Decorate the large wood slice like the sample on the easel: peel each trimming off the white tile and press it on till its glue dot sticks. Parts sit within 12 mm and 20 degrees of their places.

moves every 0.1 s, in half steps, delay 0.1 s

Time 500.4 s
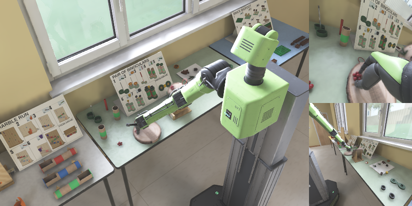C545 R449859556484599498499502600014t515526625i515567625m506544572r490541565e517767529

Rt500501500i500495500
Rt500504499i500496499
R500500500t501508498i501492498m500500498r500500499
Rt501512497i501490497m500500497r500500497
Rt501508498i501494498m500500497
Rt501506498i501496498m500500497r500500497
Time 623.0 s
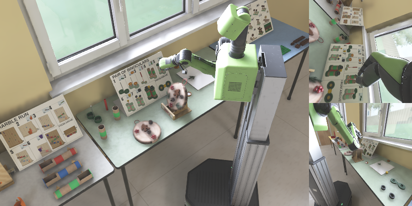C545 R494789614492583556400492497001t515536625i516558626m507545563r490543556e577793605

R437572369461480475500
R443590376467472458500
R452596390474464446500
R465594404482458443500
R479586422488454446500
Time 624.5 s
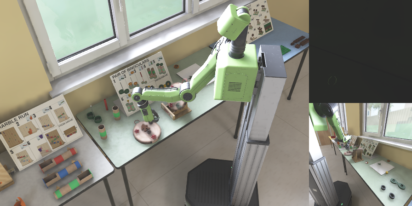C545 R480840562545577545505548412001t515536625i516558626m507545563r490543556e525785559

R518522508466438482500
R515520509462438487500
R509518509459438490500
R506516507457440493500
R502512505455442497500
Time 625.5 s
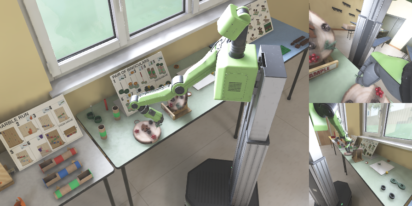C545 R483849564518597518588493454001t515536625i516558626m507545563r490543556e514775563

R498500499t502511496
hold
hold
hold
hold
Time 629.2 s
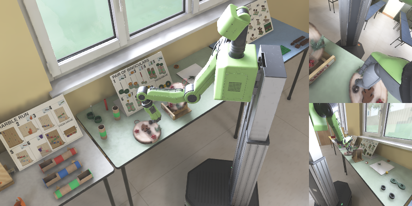C545 R476844569491593537556535425008t515530625i515563625m506543573r490540566e532790561

R496432531514560542500
R501426536510560544500
R507420543509560546500
R511414547506558549500
R516408551505556551500
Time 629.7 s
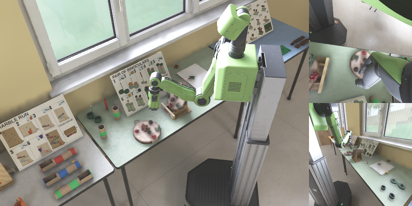C545 R476824578481582554492553416008t515530625i515563625m506543574r490540566e547797561

R521404558504554553500
R532402570504554553500
R542402581505554551500
R557410601509554546500
R569424622515554538500
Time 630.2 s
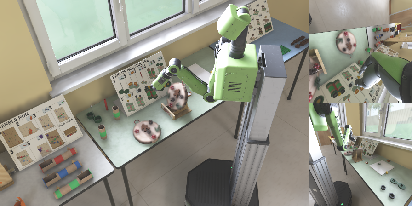C545 R484798596476569568431537438008t515531625i515563625m506543574r490540566e561801572

R577448639520552523500
R577468648523550508500
R577484652526548497500
R576492654528548491500
R580502651529546489500
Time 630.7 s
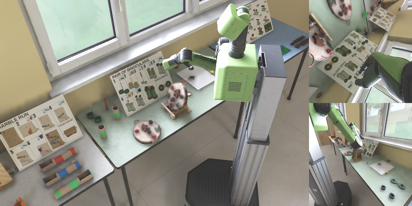C545 R505788633504552586408536482008t515531625i515563625m506543574r490540566e584786616

R583512649530542487500
R588530644526538486500
R587550635521536492500
R585578621509536504500
R578600602495534520500
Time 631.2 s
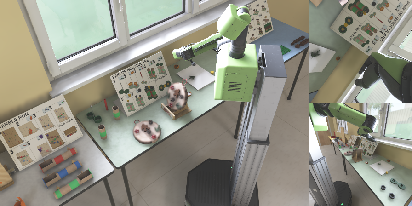C545 R529795671539530587413543524008t515531625i515563625m506543574r490540566e597748642

R563612573482536538500
R545614545474538552500
R527608519470540559500
R513598506470542559500
R503590499474544556500
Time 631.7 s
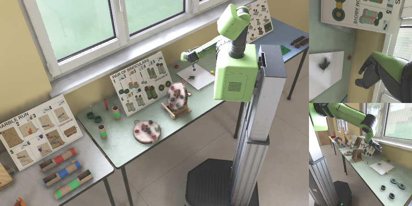C545 R542824684547562563414515549008t515531625i515563625m506543574r490540566e602748641

R500584496475544554500
R497572492480542548500
R497562492483540541500
R494548493488534530500
R495534496491526520500
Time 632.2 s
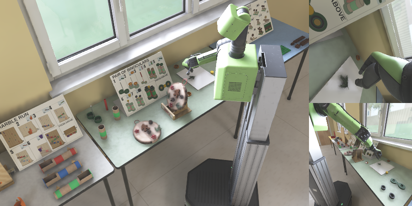C545 R542845682532589532438495578008t515531625i515563625m506543574r490540566e604765631

R497516497495514511500
hold
hold
hold
hold
R500500500
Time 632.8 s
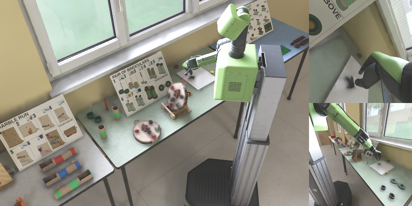C545 R541849681529592526445493583008t515531625i515563625m506543574r490540566e603769628

hold
R502500501
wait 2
R500500500500500500500
hold
R500506500
R500520500497500501500
R500534500496498500500
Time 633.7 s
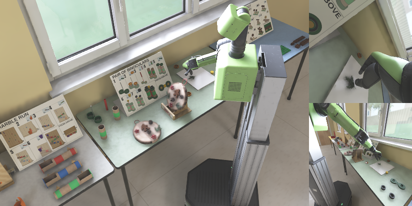C545 R541849681529592526445493583008t515531625i515563625m506543574r490540566e603769628

R500544500494498499500
R498544499494500499500
R500538500494500499500
R500528500
R500518500
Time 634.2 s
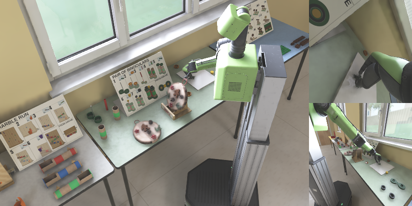C545 R541860681529593521445498583008t515531625i515563625m506543574r490540566e598776623

R500510500498500499500
R500504500
R500502500500500500500
hold
Rt501500500
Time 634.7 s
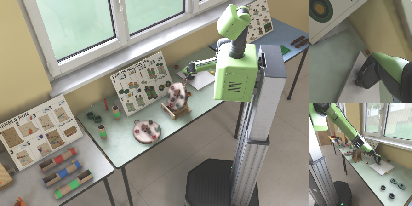C545 R541862681529593520444499583008t514531624i515563625m506543574r490540566e597778622

Rt501506500i500496500
R502500501
R502498501i500495500
Rt501506500i500499500
Rt501505500
Rt501502499i501496499
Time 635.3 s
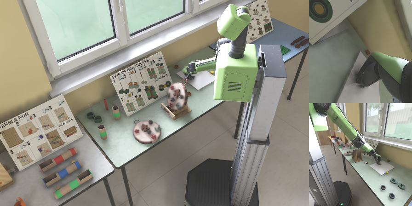C545 R541862681529593520444499583001t515536625i515561626m506543574r490540566e597778622

Rt500505498i501492498m500500497r500500498
Rt500504498r500500497
Rm500500497
Ri501495499m500500497r500500497
Rm500500497r500501498
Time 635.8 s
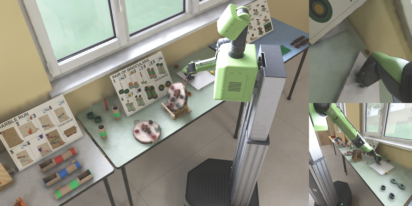C545 R541862681529593521444499583000t515537624i516559626m506544571r490541563e597778622

Rr500501498
hold
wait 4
R502498501
R502494501
R500490500502500501500
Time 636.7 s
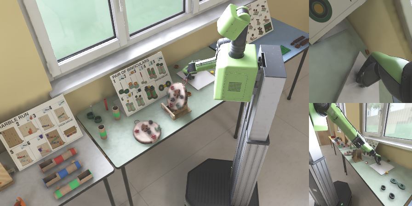C545 R541862681529593521445499583000t515537624i516559626m506544569r490542560e597778622

R498484499
R498482499502500501500i500498499m500500499
R501482498503500499500t500502499i500497499r500500499
R501484498t500499501i500500501m500500506r500499506
R498490499t500501501i500499501
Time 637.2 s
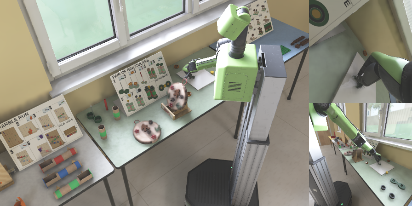C545 R541858681529593523445497583000t515541623i516554624m506544568r490541560e599775624

Ri500498501r500499505
R500500500500500500500i500497500
Rt500499500i500499500
R504500502501498498500t500497500i500502500
R505500503501496498500t500493500i499507500
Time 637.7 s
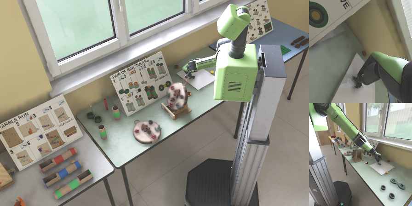C545 R541857681529593523444497583000t515540624i516553626m506544574r490540566e600775625

R507500503502494496500t500492500i499509500
R505500503502494496500
R503500503501494498500
R501502503
R502510501
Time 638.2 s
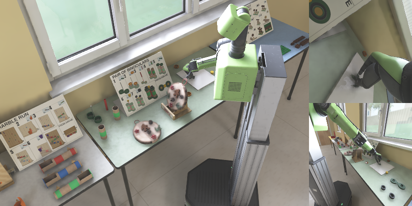C545 R543857682530592525440498580006t515532624i515562626m506544575r490540566e601774625

R499516497498500499500
R498518499498500499500
R500518500497500501500
R500514500
R500508500
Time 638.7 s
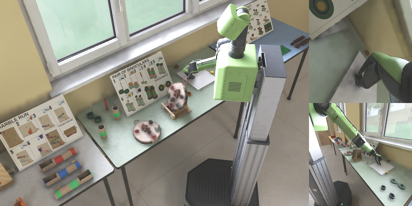C545 R543861682530592523440499580007t515532624i515562626m506544575r490540566e599776623

R500504500
hold
R499502497500500500500
hold
R500500500
Ri500500499
Rt500505500i501493500
Ri500495500
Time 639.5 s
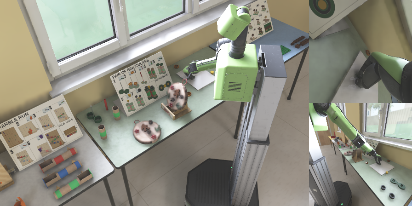C545 R542862682530593523440500580007t515532624i515562626m507544575r490540566e598777623

R501500498t500505500i500495500
Rt500501500
Rt501505498i502492497m500500498r500500498
Rt501506498i502491497m500500497r500500497
Rt501508498i501491498m500500497r500500497
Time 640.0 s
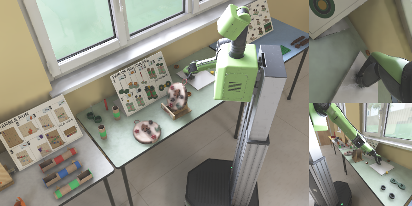C545 R543862682530593523440500580002t515535625i516558626m507544574r490540566e598777623

Ri501493498m500500497r500500497
Rm500500497r500500497
Rm500500497r500500497
hold
Rm500500497r500501498
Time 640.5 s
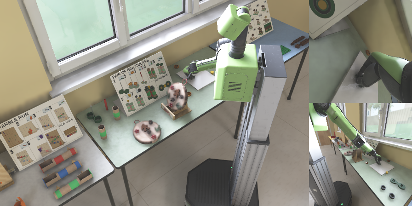C545 R543862682530593523440500580001t515535625i516557626m507544569r490540560e598777623

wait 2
R500500500
R500498500
R500494500
R500490500
R500486500503500499500
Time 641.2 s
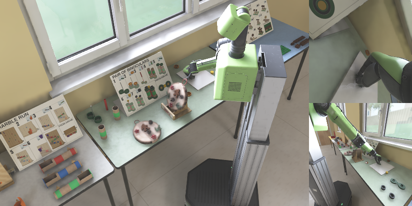C545 R543861682530592523440499580001t515535625i516557626m507544566r490541559e599777623

R498484499
R498482499t502508498m500500499r500501499
R500486500502500501500
R500492500
hold
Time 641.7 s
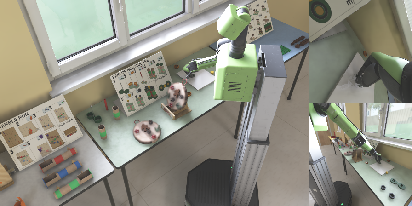C545 R543858682530592525440498580001t515535625i516557626m507544566r490542558e600774625

hold
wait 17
R498478510504492495500
R497454521511484490500
R494428532516478485500
R492414536520474481500
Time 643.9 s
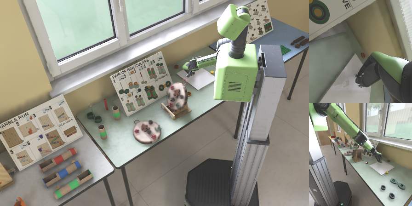C545 R542853685532590530436497576001t516535625i516557626m507544565r490542558e601771627

R484396539524472476500
R479386536528472473500
R472380531530478474500
R469380525531486477500
R463378518531494481500
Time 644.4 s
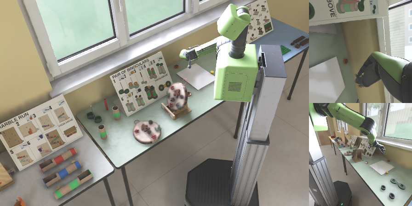C545 R538825695539573557419497558001t516535625i516557626m507544565r490542558e601750641

R461380508530502492500
R458392487522516510500
R458408467513526530500
R464434455502532543500
R470454451496532547500
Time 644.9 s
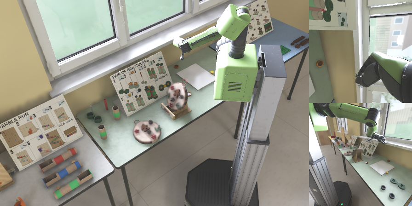C545 R527796695543560568424483563001t516535625i516557626m507544565r490542558e593739646

R473472448491532549500
R476480447489530548500
R479486451489528543500
R481488456490526537500
R485490465489520528500
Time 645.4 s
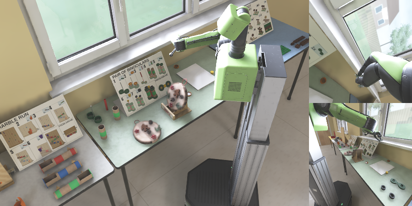C545 R520788681530580552456463582001t516535625i516557626m507544565r490542558e590751643

R489494475493516519500
R495496487496508509500
R498498495
R501500498500500500500
R500500500
